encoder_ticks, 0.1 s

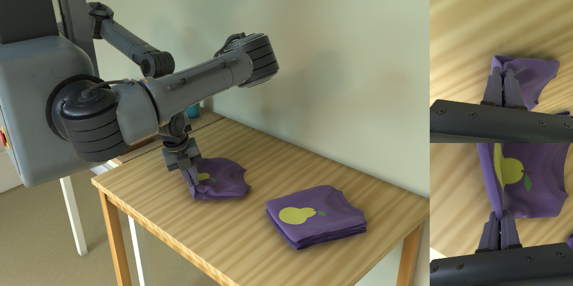R joints 98 2 -114 119 -69 -20 -44, 344 16 64, 27 4 -96, 91 -35 24, 8. L joints 94 47 -113 126 -59 -18 53, 397 154 66, 18 -18 -97, 91 -35 24, 8. Torso joints 528. Base. Camera -162 -980 777, 45 76 -47, 85 -53 -5
3163,2065,746,3402,1258,1825,1547,8,3113,2577,761,3485,1382,1846,2648,8,528,0,0,2048

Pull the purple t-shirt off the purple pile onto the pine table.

3159,2052,741,3400,1254,1817,1553,7,3106,2580,758,3491,1387,1831,2646,7,528,0,0,2048
